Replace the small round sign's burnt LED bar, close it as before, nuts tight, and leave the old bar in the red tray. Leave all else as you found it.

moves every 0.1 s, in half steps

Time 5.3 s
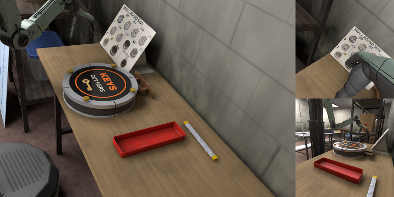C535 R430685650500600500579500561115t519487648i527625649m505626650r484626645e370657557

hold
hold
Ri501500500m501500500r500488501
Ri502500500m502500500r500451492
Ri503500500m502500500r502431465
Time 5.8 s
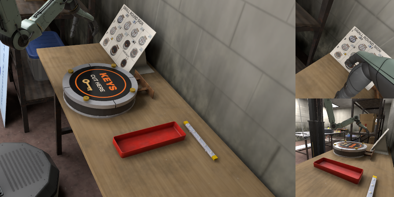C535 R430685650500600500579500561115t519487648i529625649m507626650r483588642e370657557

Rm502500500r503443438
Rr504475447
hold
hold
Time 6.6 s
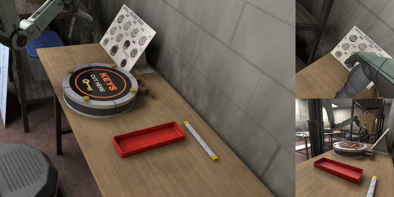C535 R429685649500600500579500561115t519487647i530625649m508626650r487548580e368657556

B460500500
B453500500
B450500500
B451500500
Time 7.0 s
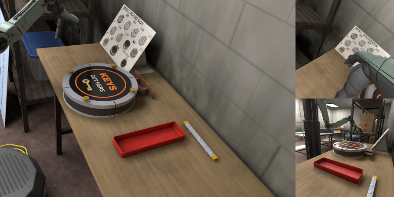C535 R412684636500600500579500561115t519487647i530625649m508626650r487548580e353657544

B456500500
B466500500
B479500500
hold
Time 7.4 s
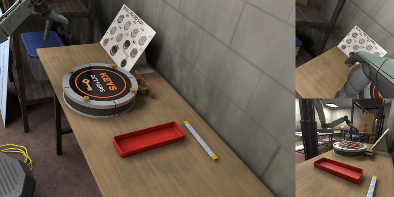C535 R399684626501600501579499561115t519487647i530625649m508626650r487548580e341657534

hold
hold
hold
hold
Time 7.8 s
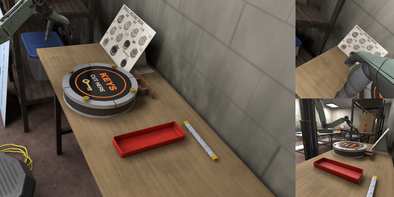C535 R401685627500600500579500561115t519487647i530625649m508626650r487548580e341657534

hold
hold
hold
R502502501
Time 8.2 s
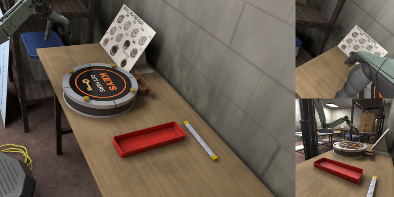C535 R401685627500600500579500561115t519487647i530625649m508626650r487548580e341657534

R498510499e500512500
R498528499e500528500
R500542500e500540500
R502544501e500542500
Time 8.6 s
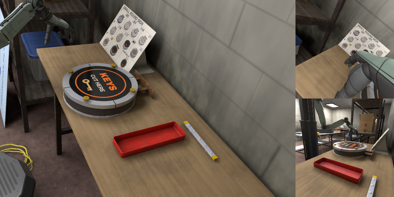C535 R400692627500600500579500561115t519487647i530625649m508626650r487548580e341663534

R500540500e500542500
R500526500e500532500
hold
R500500500
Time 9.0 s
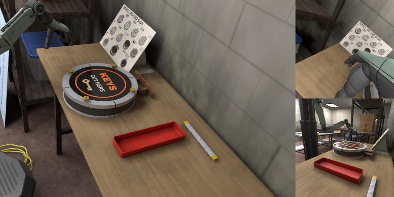C535 R400696627500600500579500561115t519487647i530625649m508626650r487548580e341669534

hold
hold
hold
R506500487500508500500t500502501i500495501m500498500
R513498470500520500500t500506501i500492501m500494500
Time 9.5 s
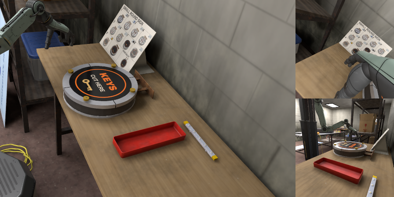C535 R401696626500600500580500559115t519487648i530623650m508625650r487548580e340669534

R524496447500536500500t500509501i500490500m500491500
R536496427500550500500t500511501i500490500m500490500
R542496416500558500500i500490500m500490500
R543496411498562499500t500506500i500490500m500490500
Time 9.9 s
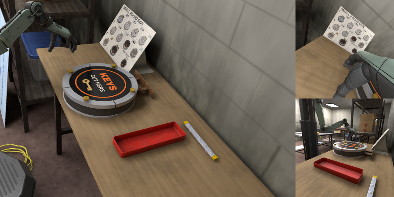C535 R408695612500600501596500529093t520499650i530609650m508613650r487548580e339670530

R546496409498562499500t500503498i500490500m500489500
R546496409498562499500t500503498i500490500m500489500
R544496409498564499500t500506500i500490500m500489500
R543494411498564499500t500509500i500489500m500490500
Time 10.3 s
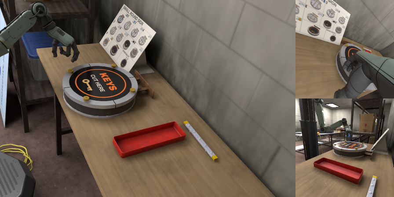C535 R416695594500600501599500488076t520504649i530597650m508600650r487548580e340670528

R543496413498562501500t500510500i500489500m500490500
R541496418498558501500t500511500i500493500m500489500
R534496437496544499500t500511500i500495500m500494500
R523498457496530499500t500511500i500496500m500495500
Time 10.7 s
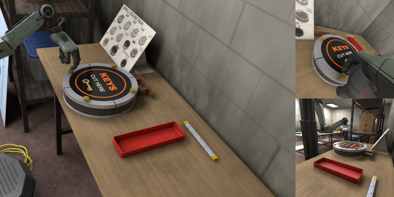C535 R426694575500600501582501443048t520518649i530585650m508586650r487548580e344669530

R511498478498516499500t500511500m500496500
Rt500504499i500496499m500496499r500501499
Rt501520495i499489497m500488496r500500497
Rt500501500i500501500m501500500r500500499
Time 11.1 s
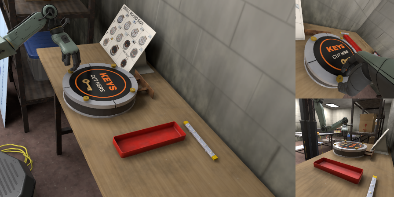C535 R427693572500600500578500438028t520531647i530578649m508579648r487548579e345669531

R500502500t500502500i500501500m500500501
R502512499t499494502i501506501m500506502r500500501
R502522499498500501500
R500528500
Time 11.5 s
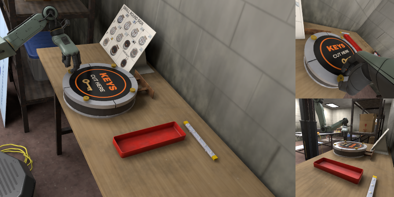C535 R428696572500600499578500438031t520531648i531581649m508582650r487548579e344669530

R502526501
R500516500
R500506500
hold
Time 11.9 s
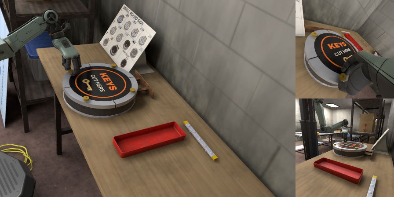C535 R428700572500600499578500438033t519530649i531582649m508582650r487548579e344669530

hold
Rt500502500m500498500
Rt500505500i500497500m500495500
Rt500505500
Rt500504500i500497500m500495500
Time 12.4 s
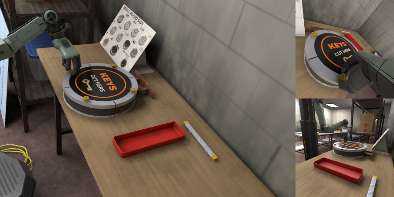C535 R428700572500600499578500438026t520534649i531580649m508578650r487548579e344669530

Rt500504500i500497500m500495500
Ri500497500m500495500
Rt500499500i500496500m500495500
Rt500498500m500500499
Rt500505499i499500500m500498499
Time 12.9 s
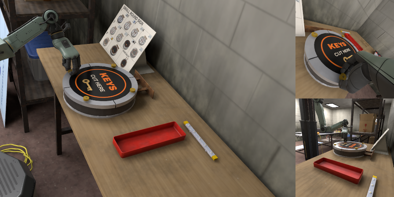C535 R428700572500600499578500438021t520535649i531576650m508574650r487548579e344669530

Rt501515496i499496498m500493497r500501498
Rt502519495i499493498m499491497r500500496
hold
R500498500500498500500i499493498r500500497
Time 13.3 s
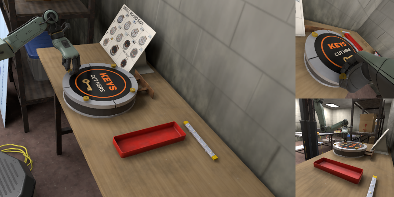C535 R428700572500600499578500438016t520538648i531575649m508572650r487548576e344669530

R500498500500486500500t501516495r500500497
R501498498500470500500r500500497
R501496498502450501500r500500497
R501496498502436501500t501517495i499493498m500492497r500501497
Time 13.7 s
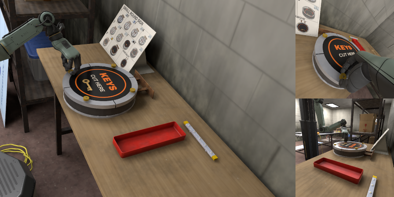C535 R428700572499600499593501463016t520538648i531575649m507572650r487549572e340670525

R501498498501432498500t501520494i499491498m500490496r500501497
R500498500501432498500t501522492i498490497m500489495r500501497
R500498500502432499500t501524492r499501498
R500498500502434501500t501523492r499502499
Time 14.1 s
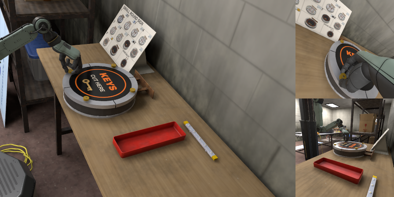C535 R428700571500600499599500514015t520539648i530575650m507572650r486550568e332671518

R500496500500438500500r500502499
R500498500501440498500
R500496500502454499500
R500496500500478500500
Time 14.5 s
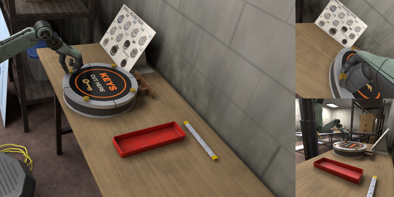C535 R428699571501600500588500548015t520539648i530575650m507572650r487552567e331671517

R500498500500494500500
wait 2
Rt500512496i499495498m500494497
Rt500499500i500499500m500499500
Ri500501500m500501500
hold
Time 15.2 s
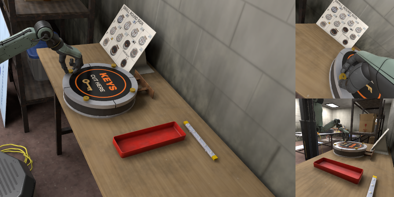C535 R428699571501600500586499551019t520536649i531576650m507572650r487552567e331671517

R498498499t500500499i500501500m500501500
Ri500501500m500501500
Rt500495500i500505500m500505500r500500501
Rt499493500i500508500m500510499r500498505
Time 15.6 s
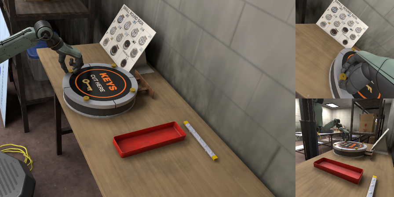C535 R428699571501600500586499551023t520535648i531579650m507575650r487552568e331671517

Ri500505500r500497508
Rt500498500i500501500m501504500r500497508
Rm501500500r500499506
Ri500498500r500500504
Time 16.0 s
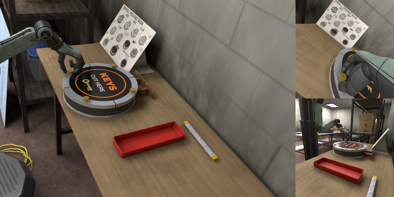C535 R428699571501600500586500551034t520530648i531583650m508583650r487548577e331671517

R513500498m500499500
R535498494499500502500
R549498498
R552498509t500501500
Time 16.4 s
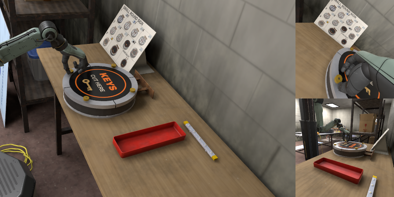C535 R434699570500600499586501551036t519527649i531582650m508582649r487549579e336671519

R539498524
R519498541t501505500
R495500553t501503500
R472500558
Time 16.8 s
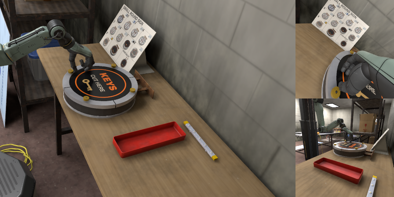C535 R439699578499600499586501551032t519531648i531582650m508582649r487549579e343670523

R462500535t501499500
R462500489
R469500457
R482500449502500501500
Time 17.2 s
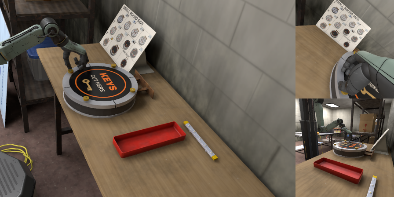C535 R431699579500600500586500551031t522532648i531582650m508582649r487549579e337671520

R500500452
R523500459t493497500
R541502475t492501500
R550502500t493504499
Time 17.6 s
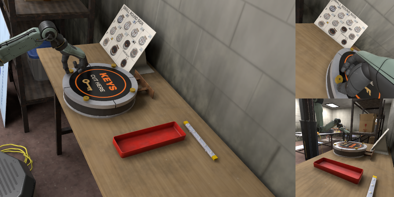C535 R434699571500600500586500550038t519525649i531582650m508582649r487549579e336671519

R541500525t497506499
R519498541
R495498551t502502500
R475498555t504500500
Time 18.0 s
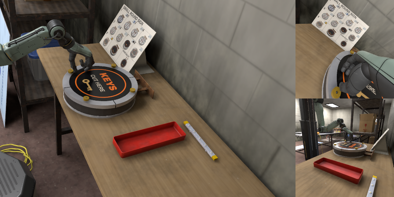C535 R439699578500600500586501551032t516531648i531582650m508582649r487549579e343670523

R463500533
R462500489t502499500
R469500457
R482500449
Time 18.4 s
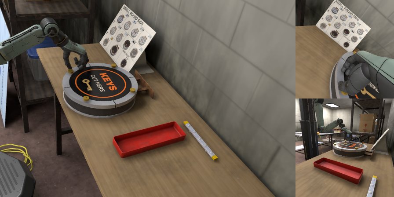C535 R431699579500600500586500551030t522532648i531582650m508582649r487549579e336671520

R500502452t497497501
R523502459t493497501
R541502475t492501500
R550500500t494504499
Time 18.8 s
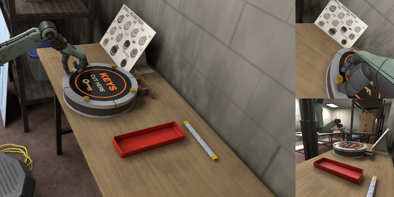C535 R432699571500600500586500550038t521525650i531582650m508582649r487549579e336671519

R541498525t497506499
R519500541t500504499
R495500551t502502500
R475498555t504500500
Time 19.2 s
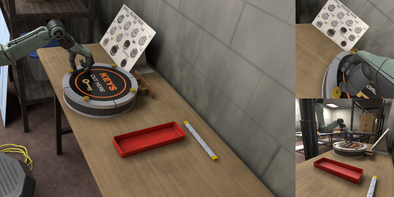C535 R439699578500600500586501551031t516532648i531582650m508582649r487549579e343670523

R463500533
R462500489t502499500
R466500454
R470500439t500499500
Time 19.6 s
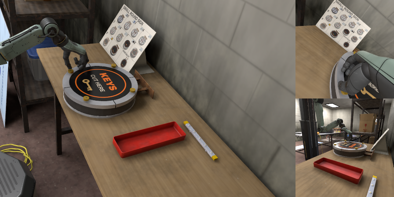C535 R431699579500600500586500551030t522533648i531582650m508582649r487549579e336671520

R479500446
R492500472t495498500
hold
R502502501
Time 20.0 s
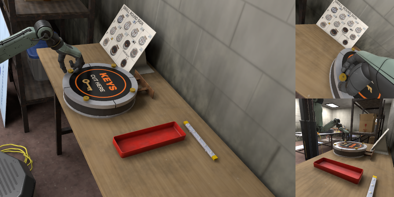C535 R428699571500600500586500551033t519530648i531582650m508582649r487549579e331671517

hold
R512500495t501500500
R536502490
R551504497
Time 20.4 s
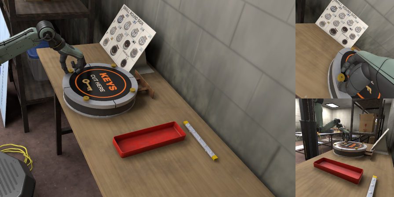C535 R431699570500600500586500551033t519529648i531582650m508582649r487549579e334671518

R552502509
R538498526t500503500
R519498541t501504500
R495500551
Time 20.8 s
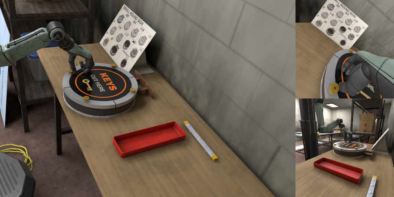C535 R440699575499600500586501551033t518530648i531582650m508582649r487549579e342670522

R473500557t502501500
R461500532
R462500489t500499500
R469500457
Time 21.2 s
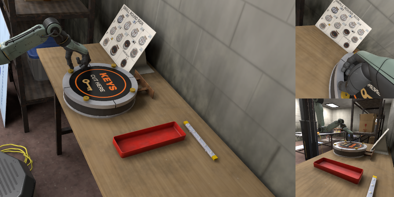C535 R433699581500600499586500551032t520531648i531582650m508582649r487549579e339670521

R482498449
R500500452
R523500459t492498500
R541500475t491502499
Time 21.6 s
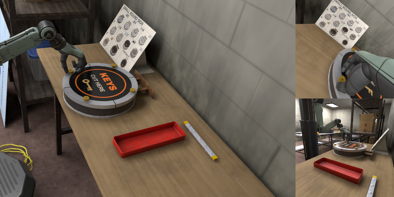C535 R431699572500600500586500550038t523525649i531582650m508582649r487549579e334671519

R551500498t493505499
R543500525t497506499
R519500541t502502500
R493498550
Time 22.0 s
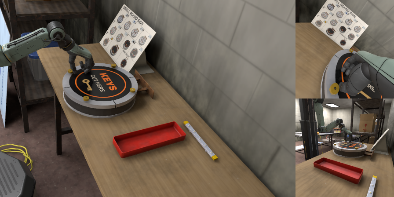C535 R440700574499600500586501551032t516530648i531582650m508582649r487549579e342670522

R475498555t504499500
R463500533
R462500489
R469500457
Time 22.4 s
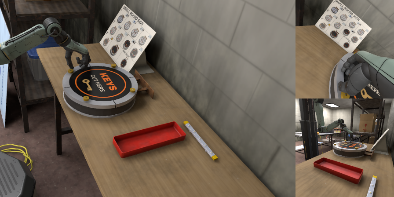C535 R434699582500600499586500551033t520530648i531582650m508582649r487549579e339670521

R482500449
R500502452t496498501
R523500459t492498501
R541500475t491502500
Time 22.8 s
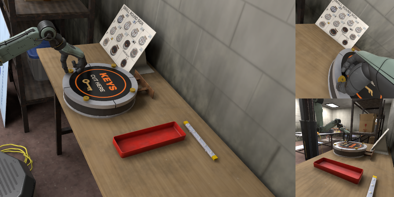C535 R432699572500600500586500550038t522525650i531582650m508582649r487549579e335671519

R550500500t494505499
R541500525t498506499
R519500541t501503499
R495498551t503501500
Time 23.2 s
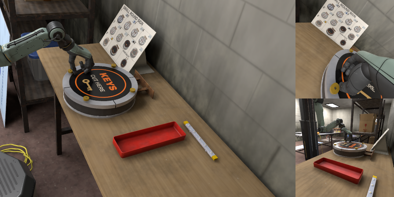C535 R440700575499600500586501551032t516531648i531582650m508582649r487549579e342670522

R475498555t503499500
R464500531
R462500489
R469500457
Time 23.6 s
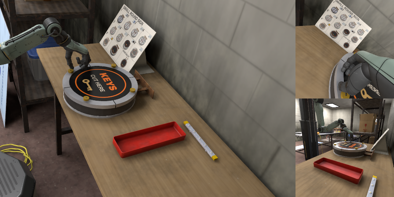C535 R433699581500600499586500551033t519530648i531582650m508582649r487549579e339670521

R480500448
R500502450
R523500457t493497500
R541500475t492501500
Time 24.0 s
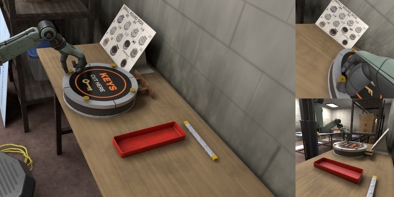C535 R432699571500600500586500550038t522525649i531582650m508582649r487549579e334671519

R550500500t494505499
R541500525
R519500541t500504500
R495498551t502501500
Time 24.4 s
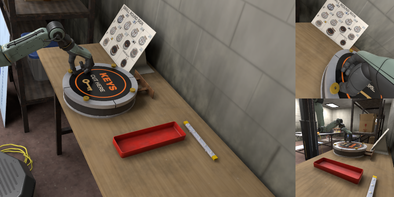C535 R439700574499600500586501551033t516530648i531582650m508582649r487549579e342670522

R475498555t503500500
R463500533t503498500
R461500490
R466500454
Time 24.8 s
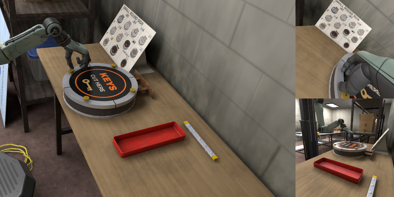C535 R433699581500600499586500551033t519530648i531582650m508582649r487549579e339670521

R469498436
R479500446
R493500473t495499500
R502500494t499500500
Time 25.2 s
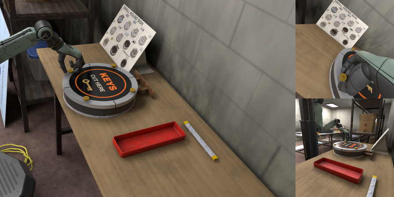C535 R428699571500600500586500550033t520530648i531582650m508582649r487549579e331671517

hold
hold
R521500494
R545500490
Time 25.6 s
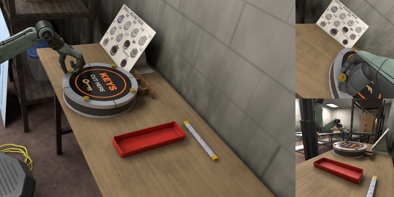C535 R430699571500600500586500551033t519530648i531582650m508582649r487549579e333671518

R552500501
R547500516
R530500534t502504500
R507498548
